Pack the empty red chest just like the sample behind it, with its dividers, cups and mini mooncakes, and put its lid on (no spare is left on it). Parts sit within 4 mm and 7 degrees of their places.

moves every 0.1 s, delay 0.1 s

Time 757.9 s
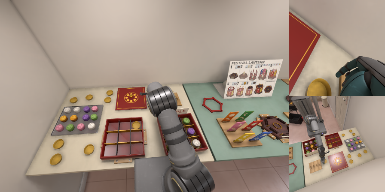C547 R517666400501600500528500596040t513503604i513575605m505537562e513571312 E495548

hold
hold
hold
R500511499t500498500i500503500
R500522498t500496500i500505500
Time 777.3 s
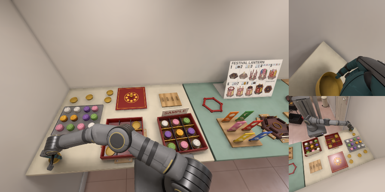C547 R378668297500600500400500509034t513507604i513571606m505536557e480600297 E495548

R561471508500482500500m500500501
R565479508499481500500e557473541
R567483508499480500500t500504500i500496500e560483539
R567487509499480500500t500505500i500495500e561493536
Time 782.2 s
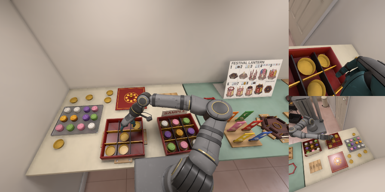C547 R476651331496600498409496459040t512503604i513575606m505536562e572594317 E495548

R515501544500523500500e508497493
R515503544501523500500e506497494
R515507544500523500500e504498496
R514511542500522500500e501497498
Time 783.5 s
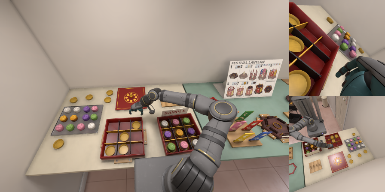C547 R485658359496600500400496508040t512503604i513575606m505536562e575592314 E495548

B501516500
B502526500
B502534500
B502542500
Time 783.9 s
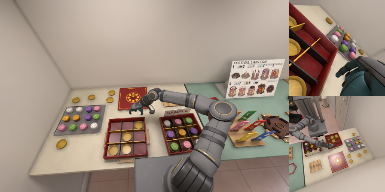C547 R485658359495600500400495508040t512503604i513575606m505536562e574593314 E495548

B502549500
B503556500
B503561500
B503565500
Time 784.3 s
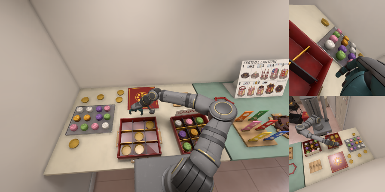C547 R485658359495600500400495508040t512503604i513575606m505536562e571592314 E495548

B503569500
B503571500
B504572500
B504571500
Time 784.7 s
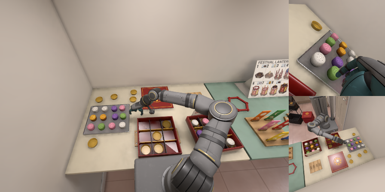C547 R485658359496600500400496508040t512503604i513575606m505536562e575592314 E495548

B503570500
B503568500
B503564500
B503559500
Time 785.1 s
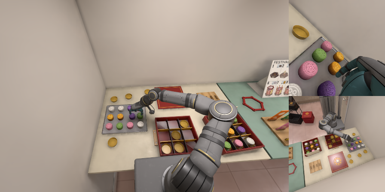C547 R485658359496600500400496508040t512503604i513575606m505536562e575592314 E495548

B503554500
B502547500
B502540500
B502532500
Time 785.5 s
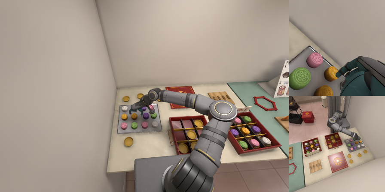C547 R486658359496600500400496508040t512503604i513575606m505536562e575592314 E495548

B501523500
B500514500
hold
hold
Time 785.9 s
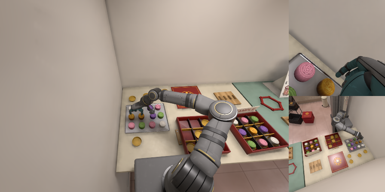C547 R486658359496600500400496508040t512503604i513575606m505536562e575592314 E495548

hold
hold
R499498502t501499500i500501500
R498490510500503500500t501495500i500505500
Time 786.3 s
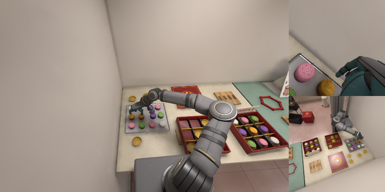C547 R485658359496600500400496508040t512503604i513575606m505536562e574592314 E495548

R496482521500507499500
R492480538500512499500t500497500
R489484552500516499500
R486492561500519499500
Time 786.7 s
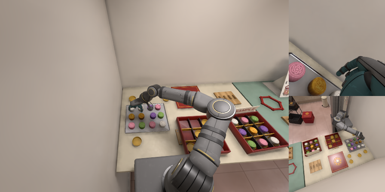C547 R484653365496600500401496515047t513499604i513579606m505536562e571590316 E495548

R486498565500521498500
R486505565500521498500e456511522
R486511565500521498500
R487520561501520499500
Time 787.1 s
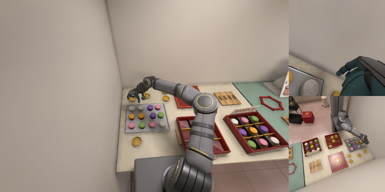C547 R480652386498600500407499537047t513499604i513580606m505536562e558591323 E495548

R488528556501518499500
R491533542501514499500
R495534527501509499500
R498525513501505499500
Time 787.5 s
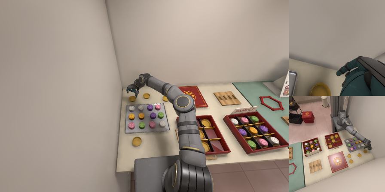C547 R475662406499600499418500557047t513499604i513580606m505536562e539602329 E495548

hold
hold
hold
hold
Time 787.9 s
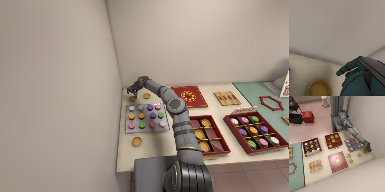C547 R475666409500600500419500559047t513499604i513580606m505536562e537605329 E495548

hold
R501510500
R501521500
R501526499
R501523499
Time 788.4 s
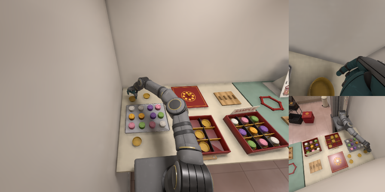C547 R475671409500600500419500559047t513499604i513580606m505536562e536607330 E495548

R500514499501500500500
R500506500
hold
hold
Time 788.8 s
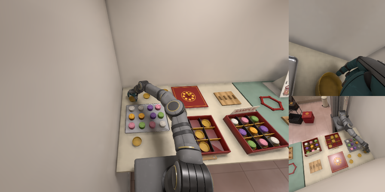C547 R475675408500600500419500559047t513499604i513580606m505536562e536609330 E495548

Rt500503500i500498500
Rt500505500i500496500
Rt500505500i500496500
Rt500505500i500496500
Rt500504500i500496500
Rt500504500i500496500
Rt500507500i500494500
Rt501517499i501483499m500500498
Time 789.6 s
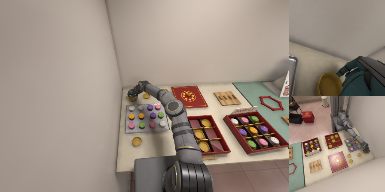C547 R475675409500600501419500559036t513506604i513573606m505536562e536609330 E495548

R501497499t502525496i502475496m500500497
R503485498t501520497i501479497
R508471495t501518498i501482498m500500497
R521462488500501501500t500512499i500487499m500500497e536470495
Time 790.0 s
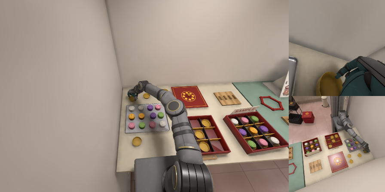C547 R475674408500600500419500559032t513509604i513571606m505536560e537608330 E495548

R535461478t500509500i501491500
R547466470t500507500i501494500m500500497
R554473465499501500500t500505500i501495500
R556480463499501500500t500505500i500496500m500501498
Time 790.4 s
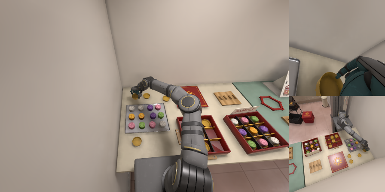C547 R484662402499600501420499560034t513508605i513571606m505536556e551596326 E495548

R557485462499502500500t500506500i500495500m500501500
R558488461i500494500
R559490461499502500500t501508500i501492500m500500499
R559493461t501509499i501491499e546489454
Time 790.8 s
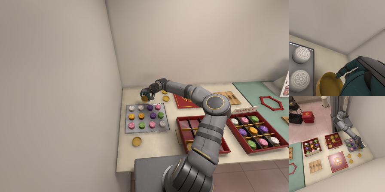C547 R503656390499600501421499561035t512508605i513572606m505537555e569585315 E495548

R558494462499501501500m500500498
R558496462499501501500
R558497462t500507500i500494500
R559499462500501500500t500505500i500495500m500500501
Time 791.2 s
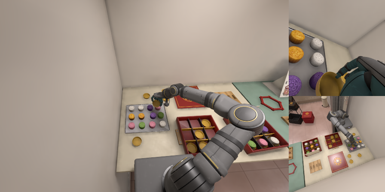C547 R523654377499600501422498563034t513508604i513571605m505537553e584581299 E495548

R559501462500502500500t500504500i500497500m500500502
R559503462t500503500i500497500m500500503
R558505462t500502500i500498500m500499503e520516444
R557507463499501500500i500498500m500499503e516519445
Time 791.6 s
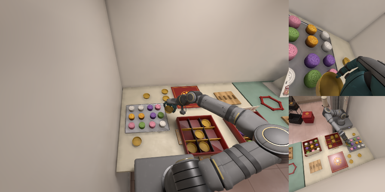C547 R543654364499600502424498565035t513507604i513572605m505537555e594583280 E495548

R555510465t500502500m500500503
R547515470499502500500
R536518477t500503500i500497500
R521514487t500504500i500496500
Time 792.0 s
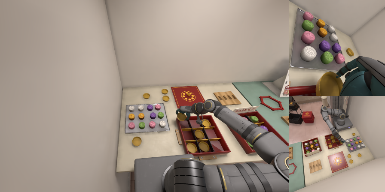C547 R561657351498600501425498566035t513507604i513572605m505537559e598589262 E495548

R510508495500500500500m500500499
hold
hold
hold
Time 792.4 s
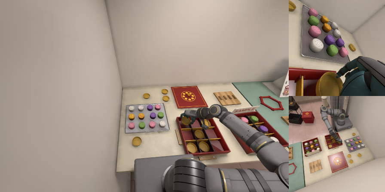C547 R566661348498600501425498566035t513507604i513572605m505537558e598592258 E495548

hold
Rt500503500m500500501
Ri500497500
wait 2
R499510501
R499519501
R499527501
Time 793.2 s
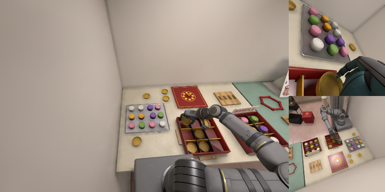C547 R566662348498600501425498566035t513507604i513572605m505537559e599592258 E495548

R499529501
R499527500
R500522500
R500514500
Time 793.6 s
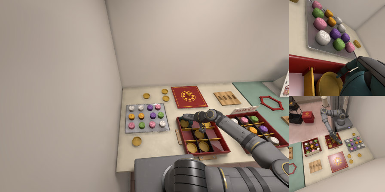C547 R566672348498600501425498566035t513507604i513572605m505537559e600595261 E495548

hold
hold
hold
R500499501t500502500i500498500
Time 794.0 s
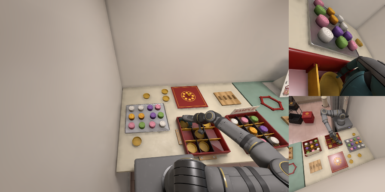C547 R566674348498600501425498566035t513507604i513572605m505537559e600597262 E495548

Rt500501500i500499500
Rt500499500i500501500
R500497500t500498500i500501500
R500486500t500498500i500502500
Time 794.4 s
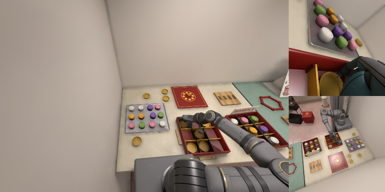C547 R566674348498600501425498566037t513506604i513573605m505537559e600597262 E495548

R499472501t500497500i500503500e497488494
R497457504500501500500e495482493
R492450508500502500500i500501500m500500502e494479497
R481456521500505500500
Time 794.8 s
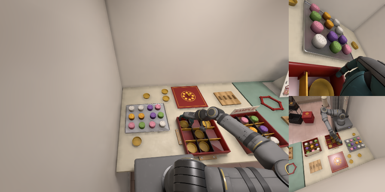C547 R566664349498600502425498567040t512504604i513576605m505537559e599593260 E495548

R469468534499508500500m500500503
R460481544499511500500
R456488547500512500500
R455493548500512500500
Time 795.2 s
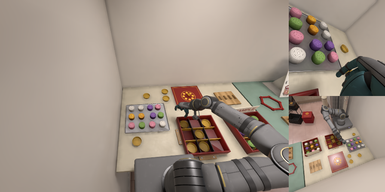C547 R556653360499600500432499573041t513503604i513576605m505537562e596584268 E495548

R455495548500512500500
R455498549500513499500
R455499549501513499500
R456501549501513499500e455486551
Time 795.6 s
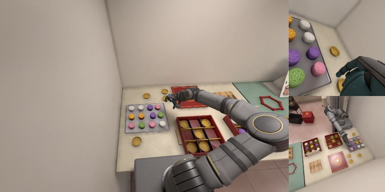C547 R541652376499600499444500583041t513503604i513576605m505537562e586574287 E495548

R456502549501512500500
R456505549501512500500
R456507548501513500500
R456510548501513499500
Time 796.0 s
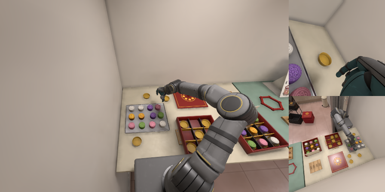C547 R526653393499600499456500590041t513503604i513576605m505537562e571572305 E495548

R457513547501513499500
R459518546500512499500
R462523543500511499500
R470527534501508499500
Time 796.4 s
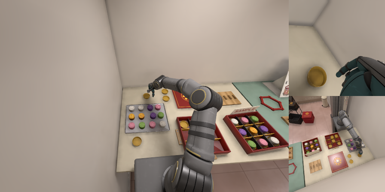C547 R509659410499600499471501596041t513503604i513576605m505537562e550580321 E495548

R480529523501506499500
R490522512
hold
hold
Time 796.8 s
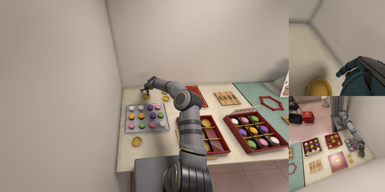C547 R504666416500600499476501597041t513503604i513576605m505537562e542588326 E495548

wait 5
R501499500
hold
hold
R502510499t500496500i500504500
